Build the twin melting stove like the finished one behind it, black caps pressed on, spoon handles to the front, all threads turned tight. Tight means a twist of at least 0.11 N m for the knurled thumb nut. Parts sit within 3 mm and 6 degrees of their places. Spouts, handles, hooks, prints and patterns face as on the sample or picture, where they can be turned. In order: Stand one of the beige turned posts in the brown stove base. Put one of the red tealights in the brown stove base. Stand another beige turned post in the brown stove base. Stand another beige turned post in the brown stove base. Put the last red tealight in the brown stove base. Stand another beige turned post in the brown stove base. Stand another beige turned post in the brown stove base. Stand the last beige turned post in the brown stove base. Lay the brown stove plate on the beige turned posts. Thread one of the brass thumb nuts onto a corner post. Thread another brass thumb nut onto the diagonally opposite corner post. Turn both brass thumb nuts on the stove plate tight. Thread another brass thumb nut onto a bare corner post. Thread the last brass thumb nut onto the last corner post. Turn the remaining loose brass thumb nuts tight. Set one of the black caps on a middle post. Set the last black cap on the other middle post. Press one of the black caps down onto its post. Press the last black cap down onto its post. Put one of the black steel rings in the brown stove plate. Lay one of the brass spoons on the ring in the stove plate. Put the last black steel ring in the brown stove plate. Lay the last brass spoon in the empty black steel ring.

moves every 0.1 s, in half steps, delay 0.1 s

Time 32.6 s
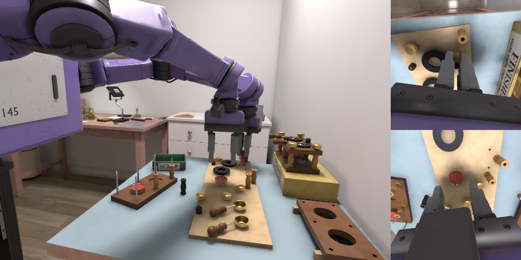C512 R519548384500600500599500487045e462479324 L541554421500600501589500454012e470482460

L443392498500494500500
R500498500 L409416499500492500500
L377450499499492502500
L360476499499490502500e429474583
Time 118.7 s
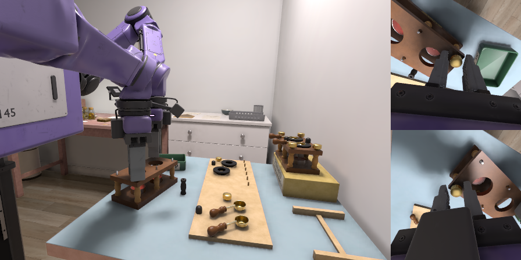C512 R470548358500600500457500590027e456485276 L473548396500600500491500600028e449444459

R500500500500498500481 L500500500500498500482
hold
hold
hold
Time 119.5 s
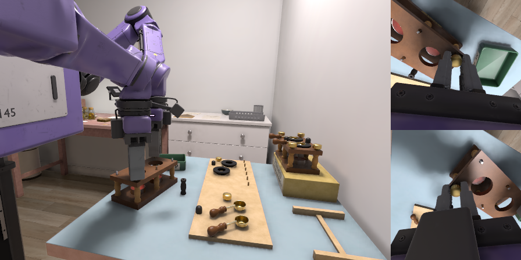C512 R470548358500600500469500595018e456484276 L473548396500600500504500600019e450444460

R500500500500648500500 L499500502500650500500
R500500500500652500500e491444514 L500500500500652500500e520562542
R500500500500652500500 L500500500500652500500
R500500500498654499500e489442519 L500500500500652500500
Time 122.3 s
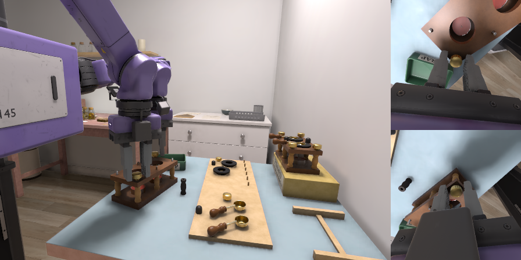C512 R471548358500600500418500443027e434436309 L473548396500600500403500475028e459482478

R497500501500492500500e506504492 L500498500500492500500
R497500501500454500500e519514474 L500498500500454500500
R498500499500408500500 L500498500500408500500e499484497
R501500498500370500500 L500500500500370500500
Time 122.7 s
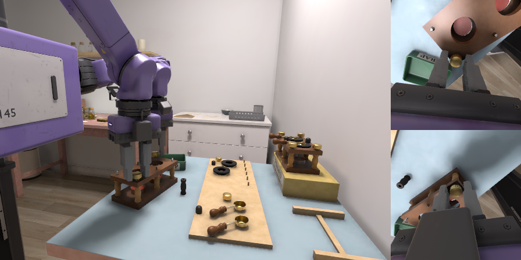C512 R470548358500600500425500434027e435436307 L473548396500600500406500465028e459482478

R501500498500354500500e545548433 L501500498500354500500
R500502500500348500500 L500500500502348501500
R500500500500348500500e543560436 L500500500500346500500e497468492
R500500500500348500500 L500500500500346500500
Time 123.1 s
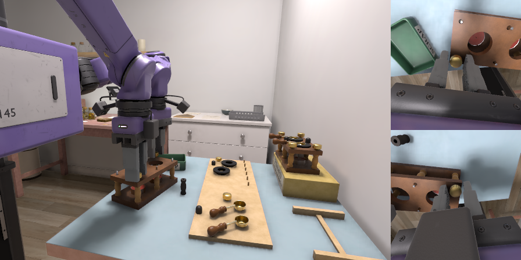C512 R470548358500600500483500402027e441443297 L473548396500600500449500414028e459477477

R502500501500348500500e537564444 L498500499500346500500
R500500500500348500500 L498500499500348500500
R500500500500348500500e530566454 L498500499500346500500e494464489
R500500500500346500500 L500500500500346500500
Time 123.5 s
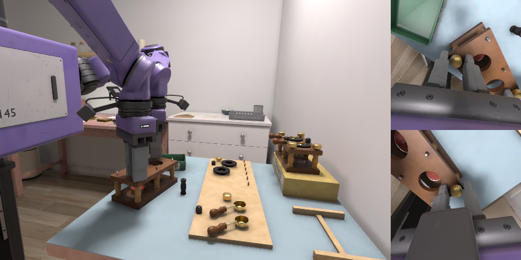C512 R470548358500600500561500421027e447452289 L473548396500600500530500405028e458472475

R500500500500346500500e525566461 L500500500500346500500
R500500500500346500500 L500498500500348500500
R500500500500348500500e521566470 L500498500500348500500e491458482
R500500500500348500500 L500498500500348500500
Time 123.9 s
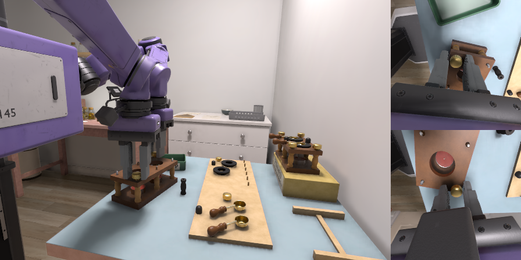C512 R470548358500600500600500504027e451462282 L473548396500600500595500468028e457465473

R500500500500348500500e515564476 L500500500499346502500e488456479
R500500500500348500500 L500500500499346502500e486452474
R500500500500346500500 L500500500500346500500
R500502500500346500500e509562485 L500500500502346501500e483446466
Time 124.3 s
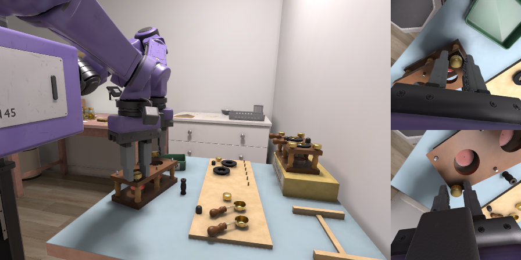C512 R470548358500600500572500569027e454472279 L473548396500600500592500540028e455458470

R500502500500346500500 L500498500502346501500
R500500500500348500500e508562488 L500500500500346500500e479446459
R500500500500356500500 L500498500500354500500
R500500500500394500500 L500500500500394500500
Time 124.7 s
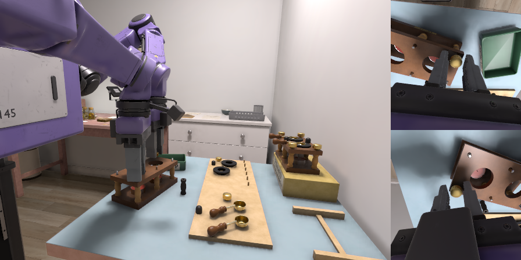C512 R470548358500600500487500599027e456481276 L473548396500600500522500598028e452449464

R500500500500438500500 L500500500500440500500
hold
R500500500500494500482 L500500500500494500481
hold
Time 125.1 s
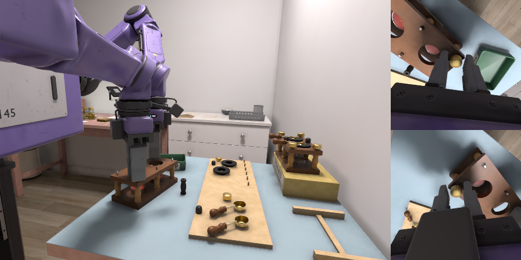C512 R470548358500600500452500588027e456486276 L473548396500600500485500599025e449444459

hold
hold
R500500500500508500500 L500500500500508500500
R500500500500546500500e499488502 L500500500500548500500e511524523
R500500500500592500500 L500500500500592500500
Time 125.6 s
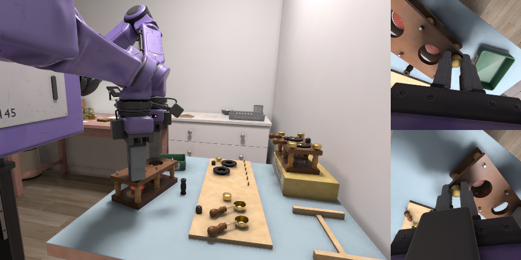C512 R470548358500600500452500588018e456486276 L473548396500600500486500599019e449444459

R500500500500628500500e496456505 L500500500500630500500e525556547
R500500500500646500500 L500500500500646500500
R500500500500652500500e491446509 L500500500500652500500e522562543
R500500500500654500500 L500500500500652500500
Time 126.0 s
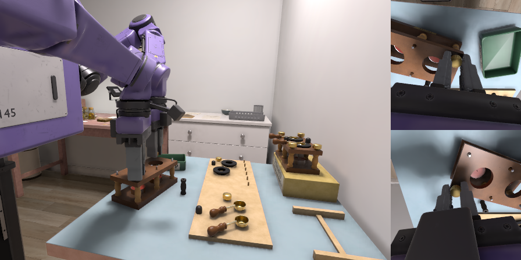C512 R470548358500600500507500600018e455480277 L473548396500600500542500591019e453451465

R498500499500654500500e489444515 L500500500500652500500
R498500499500652500500 L500500500499652502500
R498502499498652499500e486442520 L500500500499654502500e514552526
R500502500498652499500 L500500500499654502500
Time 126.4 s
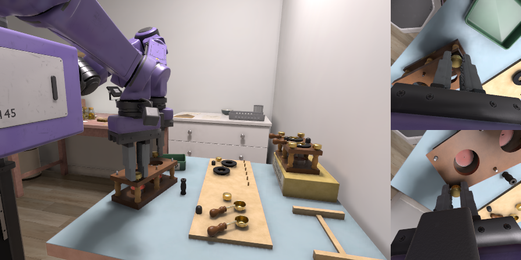C512 R470548358500600500579500561018e454471279 L473548396500600500595500530019e455459470

R500502500498654499500e483440527 L500500500500654500500e513552524
R500502500500654500500 L500500500498652499500
R500502500500654500500e480440535 L500500500500652500500
R501502498500652500500 L500500500499652502500
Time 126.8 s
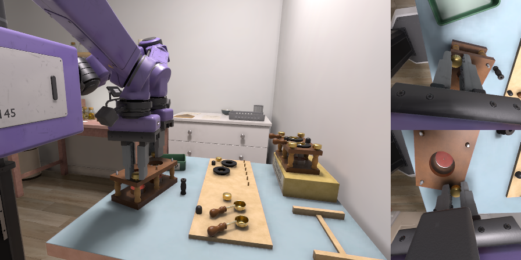C512 R470548358500600500598500483018e451461283 L473548396500600501586500449019e457467473

R501502498500652500500e473438543 L500500500500654500500
R501502498498654499500e469438547 L500500500499654502500e505540513
R501502498498654499500 L500500500500654500500
R501502498498654499500e465442556 L500500500500654500500
